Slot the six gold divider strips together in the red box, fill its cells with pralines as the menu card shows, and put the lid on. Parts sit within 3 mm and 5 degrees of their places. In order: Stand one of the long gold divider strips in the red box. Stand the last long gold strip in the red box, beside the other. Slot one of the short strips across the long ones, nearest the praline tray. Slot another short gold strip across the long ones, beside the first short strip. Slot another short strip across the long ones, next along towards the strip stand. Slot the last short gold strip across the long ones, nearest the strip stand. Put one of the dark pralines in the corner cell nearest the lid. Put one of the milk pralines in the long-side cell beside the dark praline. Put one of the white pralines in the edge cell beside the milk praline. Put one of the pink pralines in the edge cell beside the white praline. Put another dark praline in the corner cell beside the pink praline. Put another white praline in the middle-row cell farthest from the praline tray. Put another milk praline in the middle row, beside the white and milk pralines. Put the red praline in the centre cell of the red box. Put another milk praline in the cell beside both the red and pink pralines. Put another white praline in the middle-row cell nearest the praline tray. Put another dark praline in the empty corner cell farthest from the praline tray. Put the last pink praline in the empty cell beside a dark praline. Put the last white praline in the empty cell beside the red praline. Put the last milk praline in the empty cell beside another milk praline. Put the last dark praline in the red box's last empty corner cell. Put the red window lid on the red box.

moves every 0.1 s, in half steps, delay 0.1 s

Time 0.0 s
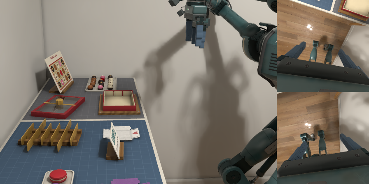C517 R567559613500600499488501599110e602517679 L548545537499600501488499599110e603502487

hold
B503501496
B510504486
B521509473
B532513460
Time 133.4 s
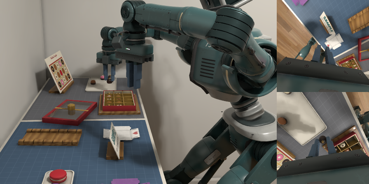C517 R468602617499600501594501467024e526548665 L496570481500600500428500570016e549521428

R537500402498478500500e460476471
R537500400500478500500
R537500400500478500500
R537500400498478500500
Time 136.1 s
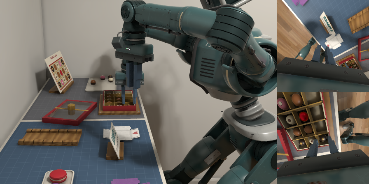C517 R493610559500600500600500509032e496539633 L496570481500600500428500570016e549521428

R495486521500502500500
R487476540500504500500
R477482568500508500500
R472492591500510500500e557510577
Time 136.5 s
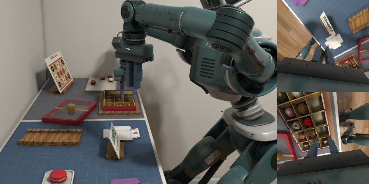C517 R491606566500600500600500506032e498539637 L496570481500600500428500570016e549521428

R469498601500512500500e565514576
R469498601502512500500
R469500601502514500500
R467500601502514500500
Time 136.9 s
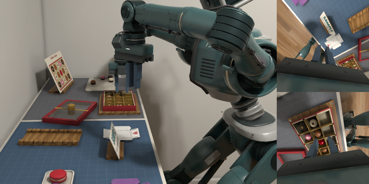C517 R483606587500600500600500497032e512542654 L496570481500600500428500570016e549521428

R467500603502514500500
R469500599500514500500
R469500601500514500500
R467500601502514500500
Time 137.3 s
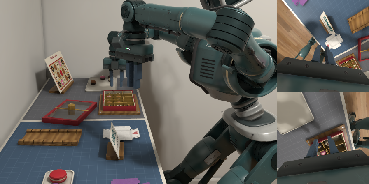C517 R476606609500600499599500487032e525548664 L496570481500600500428500570016e549521428

R467500601502514500500
R469500601502514500500
R469500601502514500500
R469500599500514500500
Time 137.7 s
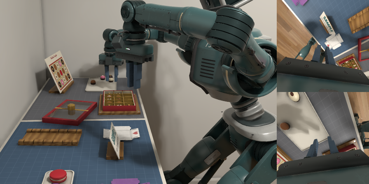C517 R468606631501600500597499476032e533552668 L496570481500600500428500570016e549521428

R469500599500514500500
R469502597502514502500
R469502597502514502500e491492495
R468502595500512500500e485486490
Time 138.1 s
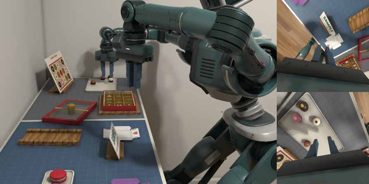C517 R461606653500600500594500466032e534553669 L496570481500600500428500570016e549521428

R469504589500510500500
R474506578502508502500
R479510557502506502500
R485512540500504500500
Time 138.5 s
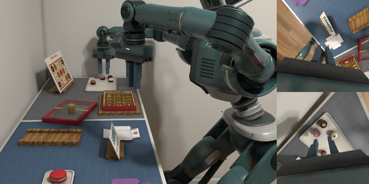C517 R454607672500600500591500459032e530551667 L496570481500600500428500570016e549521428

R493508521
hold
hold
hold
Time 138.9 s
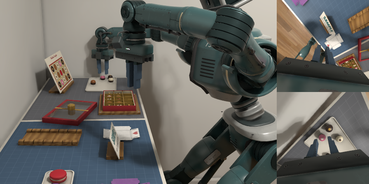C517 R453608676500600499591500458032e527550666 L496570481500600500428500570016e549521428

R498512500
R498524500
R498526500
R498520500
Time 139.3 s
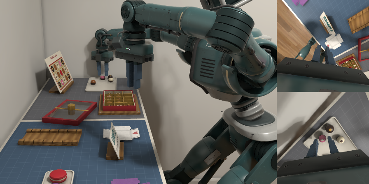C517 R453612676500600500591500458032e527551666 L496570481500600500428500570016e549521428

R498510500
hold
hold
R500500500500500500497
hold
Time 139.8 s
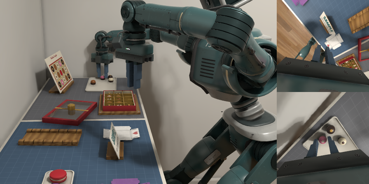C517 R452614676500600500591500458032e526551665 L496570481500600500428500570016e549521428

hold
R500500500500500500497
hold
R500500500500500500497
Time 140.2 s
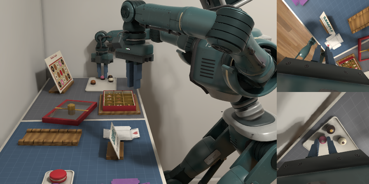C517 R452614676500600500591500458026e526551665 L496570481500600500428500570016e549521428

hold
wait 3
R504478487
R510458472500496500500
R519454447502492502500
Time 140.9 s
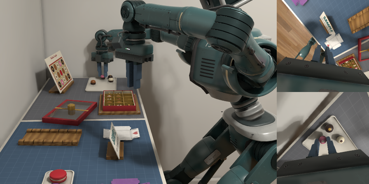C517 R453611674500600500591500458025e527551666 L496570482500600500428500570016e549521428

R526462422500490500500
R530472409500490500500
R533484403500488500500
R533492403500486500500
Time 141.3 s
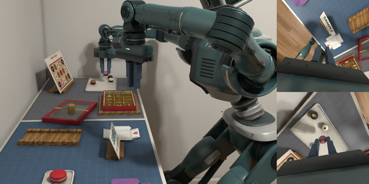C517 R459603657499600501594501465025e533552669 L496570481500600500428500570016e549521428

R533498403500486498500
R533500403498486498500
R533500401498484500500
R533500401498484500500
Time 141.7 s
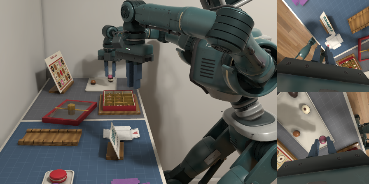C517 R468602635500600501597500476025e535552669 L496570481500600500428500570016e549521428

R533500401498486498500e476484489
R533502403500486498500e470480486
R531500403500484500500e463476481
R531500401498484500500
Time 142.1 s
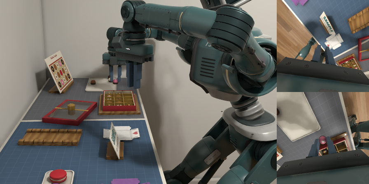C517 R476603614500600501599500487025e530549667 L497570481500600500428500570016e549520428

R533498401498486500500
R535500400498486500500
R533502403498486500500
R531502403500486500500e439468448
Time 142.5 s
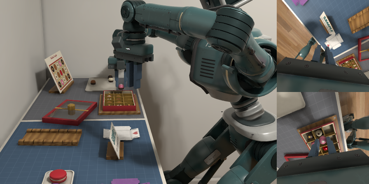C517 R484603592500600500600500499025e519544660 L496570482500600500428500570016e549521428

R531504403500488500500
R529510413498490500500
R525518430498492500500
R515528458
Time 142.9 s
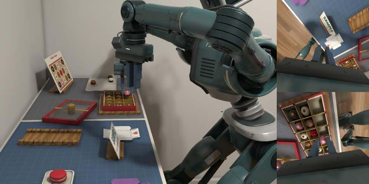C517 R491604573500600501600500507025e506539647 L496570481500600500428500570016e549521428

R504534485498498500500
R500524500
hold
R500500500
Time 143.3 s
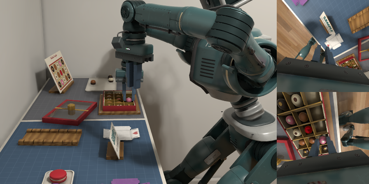C517 R492610569500600500600500508025e502540642 L496570482500600500428500570016e549521428

hold
R500500500500500500507
hold
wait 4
R499498504
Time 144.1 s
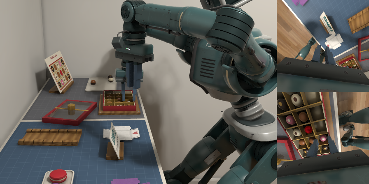C517 R492610569500600500600500508032e502540643 L496570481500600500428500570016e549521428

R495488521
R487478542
R481480569
R476490592502500498500e563514564
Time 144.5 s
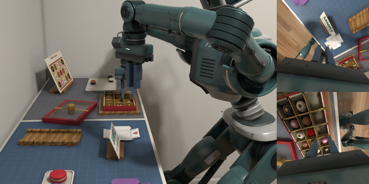C517 R491607574499600500600501509032e505541647 L496570481500600500428500570016e549521428

R475498600e569520563
R473498602e572524559
R473500602
R473500602
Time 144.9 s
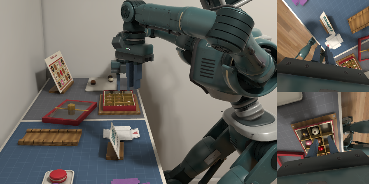C517 R485606595500600500600500509032e520545661 L496570481500600500428500570016e549521428

R473500602
R474500604
R473500602
R473500600502500498500
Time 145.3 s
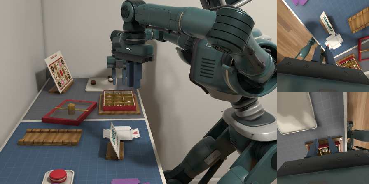C517 R478606617500600499600500509032e533551669 L496570481500600500428500570016e549521428

R475502600
R473500600
R473500600
R475502598
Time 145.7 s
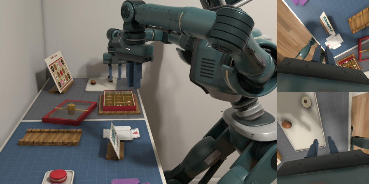C517 R472606639500600500600500509032e540554671 L496570481500600500428500570016e549521428

R478504590
R480508577500500500500
R482510561
R487512542
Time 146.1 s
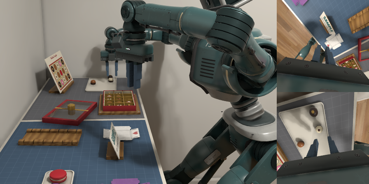C517 R466607659500600500600500509032e540555671 L496570481500600500428500570016e549521428

R493508521
hold
hold
hold
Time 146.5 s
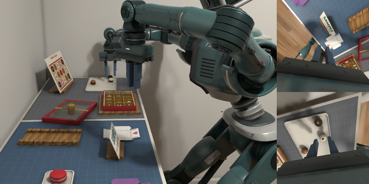C517 R464608665500600500600500509032e539554671 L496570481500600500428500570016e549521428

R502510500
R502522498
R500524498
R500520500
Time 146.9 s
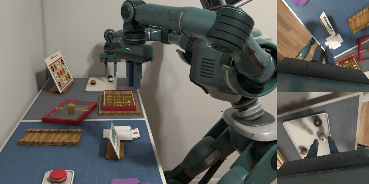C517 R464611665500600500600500509032e539555671 L496570481500600500428500570016e549521428

R500512500
hold
hold
R500498500500500500497
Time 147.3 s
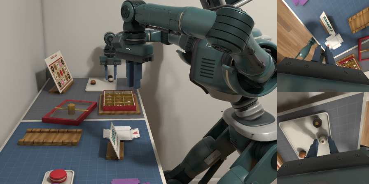C517 R464614665500600500600500509032e539555671 L496570481500600500428500570016e549521428

hold
R500500500500500500497
hold
R500500500500500500497
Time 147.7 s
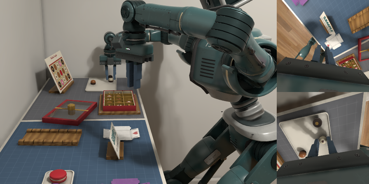C517 R464613665500600500600500509027e539555671 L496570481500600500428500570016e549521428

hold
hold
hold
R502478488
R508458471
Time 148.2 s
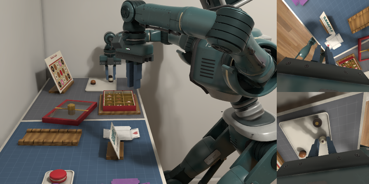C517 R465613664500600500600500509025e539555671 L496570482500600500428500570016e549521428

R515456446
R522464422
R526474408
R527484404500500500500
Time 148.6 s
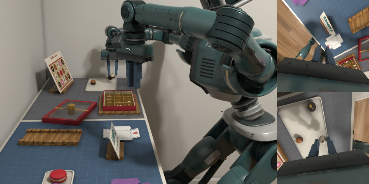C517 R469604651500600500600500509025e541555671 L496570481500600500428500570016e549521428

R527492404
R527498402
R527500402
R527500402
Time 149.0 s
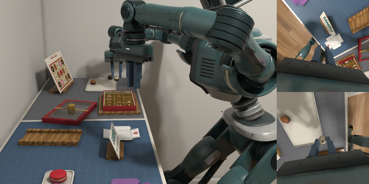C517 R475603629500600500600500509025e539554671 L496570481500600500428500570016e549521428

R527500402498500502500
R527500402e457482480
R527500402e448476475
R527500400e441474469
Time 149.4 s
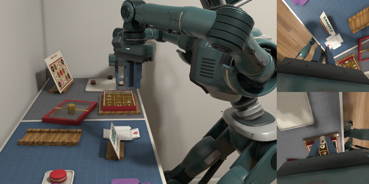C517 R482602608499600500600501509025e531551668 L496570482500600500428500570016e549521428

R527502402
R528504406
R525512414
R521520429
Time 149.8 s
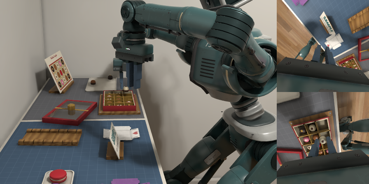C517 R489603587500600500600500509025e516546659 L496570481500600500428500570016e549521428

R511528460
R502534488
R500522500
hold
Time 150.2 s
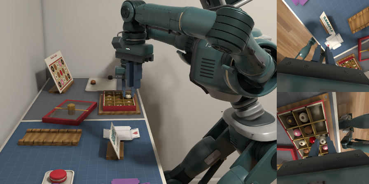C517 R491610579500600500600500509025e509546652 L496570482500600500428500570016e549521428

R500500500
hold
R500500500500500500507
hold
hold
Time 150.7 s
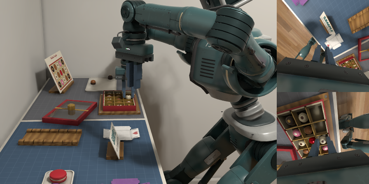C517 R491610579500600500600500509027e509547652 L496570481500600500428500570016e549521428

hold
R498498502
R488488518
R477478537
R462480562
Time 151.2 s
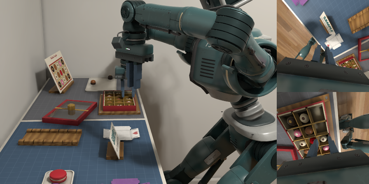C517 R490609581500600500600500509032e510547653 L496570481500600500428500570016e549521428

R450490579e545502534
R445498586
R445498588
R445500588
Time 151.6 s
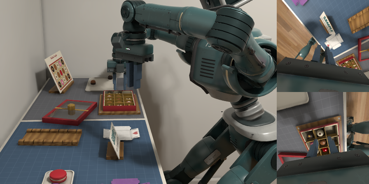C517 R480606596500600499600500509032e519548661 L496570481500600500428500570016e549521428

R445500588502500500500
R445500588
R445500588
R445500588
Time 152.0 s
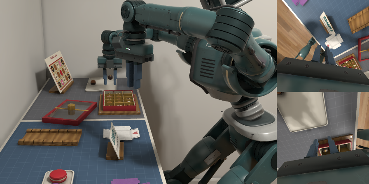C517 R467606616500600500600500509032e524550664 L496570481500600500428500570016e549521428

R445500588
R445502586
R445502584500500500500e478490487
R448504578
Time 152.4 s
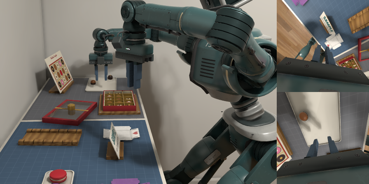C517 R454606635500600500600500509032e524551664 L496570481500600500428500570016e549521428

R454504567
R466508551502498500500
R476510535
R486508518
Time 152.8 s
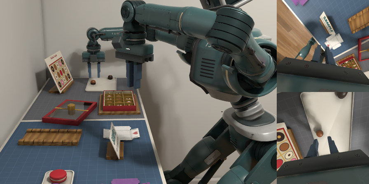C517 R444607650500600500600500509032e519549661 L496570482500600500428500570016e549521428

hold
hold
hold
R500512500
